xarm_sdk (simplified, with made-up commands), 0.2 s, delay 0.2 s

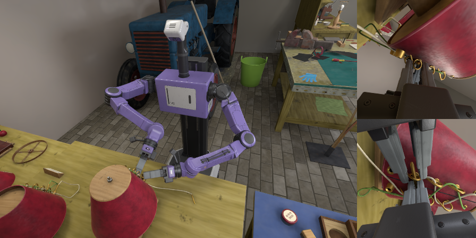R 637 -14 134, 90 -5 -43, 40 44 80, 5. L 626 23 120, 56 -82 10, 51 44 74, 17. Base. Camera 990 383 787, -72 -34 -61, -37 92 -8
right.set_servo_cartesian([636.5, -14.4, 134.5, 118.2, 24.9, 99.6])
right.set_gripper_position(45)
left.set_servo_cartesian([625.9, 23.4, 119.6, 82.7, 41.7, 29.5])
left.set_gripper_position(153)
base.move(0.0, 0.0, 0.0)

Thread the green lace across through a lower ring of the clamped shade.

right.set_servo_cartesian([636.9, -13.6, 134.7, 118.9, 24.4, 100.9])
right.set_gripper_position(0)
left.set_servo_cartesian([626.4, 22.9, 119.8, 82.7, 41.7, 29.5])
